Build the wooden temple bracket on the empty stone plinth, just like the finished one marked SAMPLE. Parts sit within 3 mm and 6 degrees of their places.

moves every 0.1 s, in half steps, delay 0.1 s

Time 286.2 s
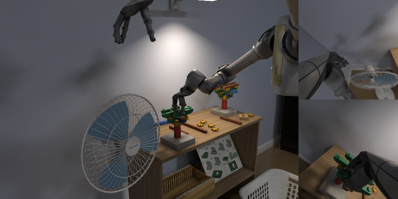C515 R537600559501600503443498582012t516535633i526564635m507565635r489547560e614557600 L489497457500600500594500465104t509510633i525388635m506387635r489387631e557449369

R502506501500502500500t500518494
R503504499t500518494
R503504499500502500500t500519494
Rt500519494
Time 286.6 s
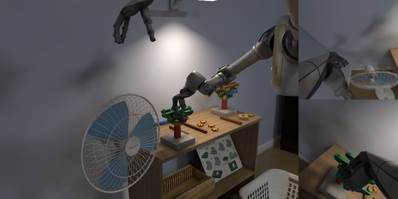C515 R537602560501600503444498583013t516535634i526564635m507565635r489547560e614558600 L489497457500600500594500465104t509510633i525388635m506387635r489387631e557449369

Rt500519494
Rt500519494
Rt500519494
Rt500511497i499494498m500495498
Rt500501500i500499500m500499500
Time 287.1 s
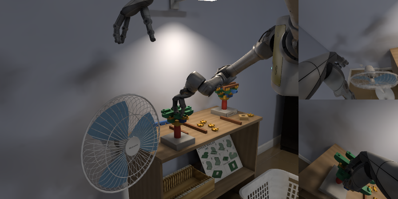C515 R537602559501600503444498583013t516535634i526564635m507565635r489547560e614558599 L489497457500600500594500465104t509510633i525388635m506387635r489387631e557449369

Rt500499500i500501500m500501500
hold
Rt500500499i500501500m500501500
Rt500499500i500501500m500501500
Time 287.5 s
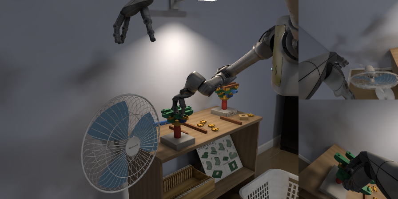C515 R537602559501600503444498583016t516533634i526565635m507566635r489547560e614558599 L489497457500600500594500465104t509510633i525388635m506387635r489387631e557449369

Rt500497500i500504500m500504500
Ri500503500m500503500
Ri500503500m500503500r500499503
Ri500502500r500497506
R503494499r500497507
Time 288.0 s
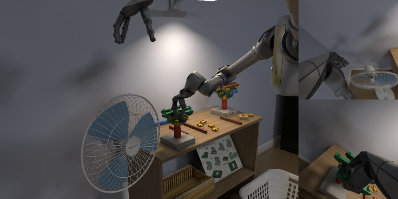C515 R537602559501600503444498583023t515530634i526569635m507570635r489547561e614558599 L489497457500600500594500465104t509510633i525388635m506387635r489387631e557449369

R503482499r500498507
R503466499499498502500r500499505
R502452501494494504500e500476518
R494444517488488505500r500500502e512462533
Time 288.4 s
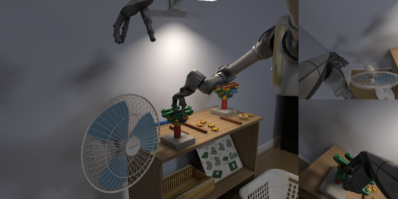C515 R537598559500600503444498583024t515530634i526570635m507571635r489543569e614557600 L489497457500600500594500465104t509510633i525388635m506387635r489387631e557449369

R480444544484484510500e532452547
R465456565486486506500
R449476579496496500500
R441496578504506496500
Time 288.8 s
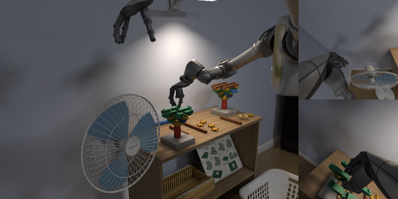C515 R533588566496600493436503577024t515530634i526570635m507571635r489543571e618548608 L489497457500600500594500465104t509510633i525388635m506387635r489387631e557449369

R446514562512510495500
R461524541512508495500
R481530520507504499500
R495526506e492506494
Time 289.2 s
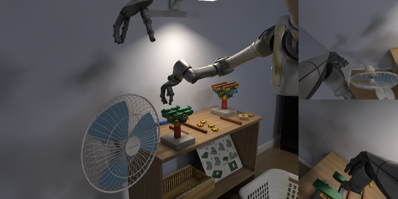C515 R521590580501600498440502580024t515530634i526570635m507571635r489543571e613545608 L488497457500600500594500465104t509510633i525388635m506387635r489387631e557449369

R502514501504500502500
hold
hold
hold
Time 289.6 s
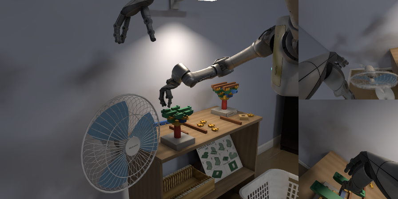C515 R521594581500600500440500580024t515530634i526570635m507571635r489543571e613546607 L489497457500600500594500465104t509510633i525388635m506387635r489387631e557449369

hold
hold
hold
R503506499t500498500i500503500m499503500
R503514499
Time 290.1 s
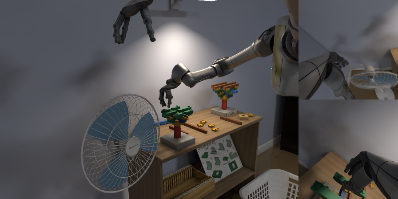C515 R520594581500600500440500580024t515530634i526570635m507571635r489543571e613546607 L489497457500600500594500465104t509510633i525388635m506387635r489387631e557449369

R501520498m500502500
R501524498
R503524499
R504522500
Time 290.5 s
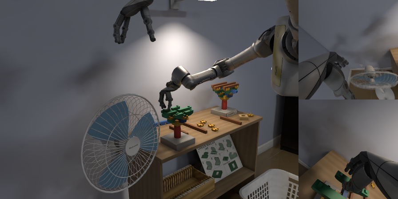C515 R520598581500600500440500580028t515528634i526573635m507573635r489543571e613548606 L489497457500600500594500465104t509510633i525388635m506387635r489387631e557449369

R503516499
R502510501
R502504501
hold
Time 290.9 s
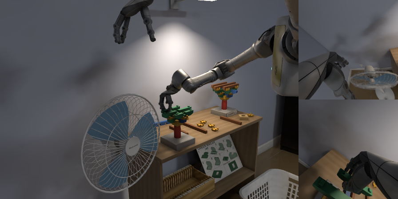C515 R520602581500600500440500580028t515528634i526573635m507573635r489543571e613550605 L489497457500600500594500465104t509510633i525388635m506387635r489387631e557449369

hold
hold
Rt500503500i500497500m500496500
Rt501504500i500495500m500495500
Rt501504500m500495500
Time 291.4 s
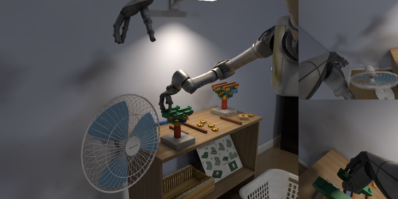C515 R520602581500600500440500580025t515530634i526572635m507571635r489543571e614550605 L489497457500600500594500465104t509510633i525388635m506387635r489387631e557449369

Rt501504500i500495500m500495500
Ri500495500m500495500
Rt500503500i500495500m500495500
Rt500499500i500495500m500500499
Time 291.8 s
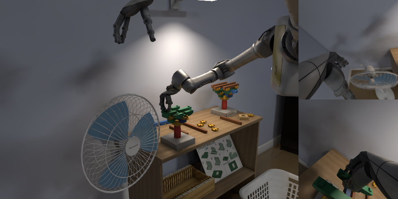C515 R520602581500600500440500580016t516533634i526566636m507566636r489543571e614550605 L489497457500600500594500465104t509510633i525388635m506387635r489387631e557449369

Rt500501500i499499500m500498499
Rt501509498i499497499m499495498r500500499
Rt502518495i498494497m499491497r500500497
Rt502522492i498490496m499489495
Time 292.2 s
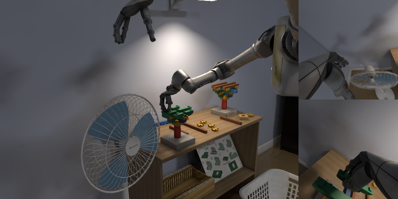C515 R520602581500600500440500580014t516534634i525564636m507565635r489544571e614550605 L489497457500600500594500465104t509510633i525388635m506387635r489387631e557449369

Rt502521492r500500497
R503488499t502520493i499489496m499489495r500500497
R503472499t501520493r500500497
R503462499t501520493r500500497
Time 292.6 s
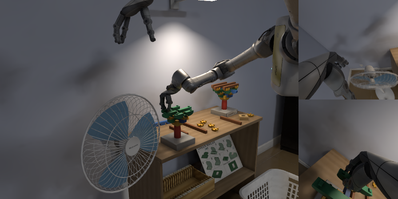C515 R520601581500600500440500580012t516535634i526564635m506564635r489544567e614550605 L489497457500600500594500465104t509510633i525388635m506387635r489387631e557449369

R503462499t501520493r500501497
R503466499t501520493r500501497e492480507
R502468501t501520493m500489496r500501497
R502474501t501520493
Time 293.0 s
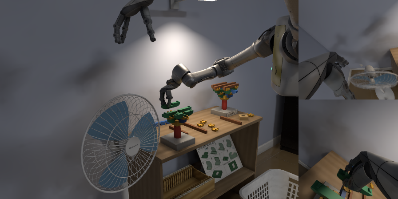C515 R520594581500600500440500580012t516535634i526563635m506564635r489545563e613546607 L489497457500600500594500465104t509510633i525388635m506387635r489387631e557449369

Rt501520493r500501498
Rt501520493
R503498499t501520493r500502499
Rt501520493
Rt501520493
Rt501520493
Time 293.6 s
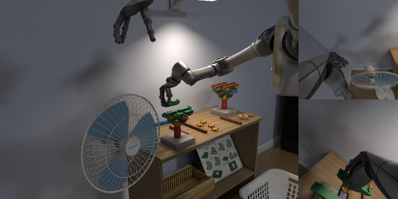C515 R520591581500600500440500580012t516535634i526563635m507564636r489547560e612545607 L489497457500600500594500465104t509510633i525388635m506387635r489387631e557449369

Rt501520493
Rt501520493
R502504501t501520493
R503514499t501520493
R503522499t501520493
R503522499t500520493
R502514501501502498500t500520493
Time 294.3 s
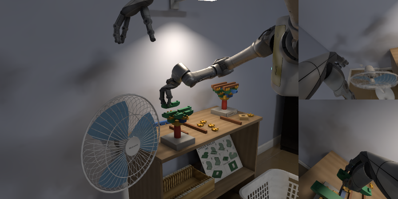C515 R520594581500600500440500580012t516535634i526563635m507564636r489547560e613546607 L489497457500600500594500465104t509510633i525388635m506387635r489387631e557449369

R500502504504508496500t500520493
R498492504507508495500t500520493
R500492500504504497500t500520493
Rt500520493
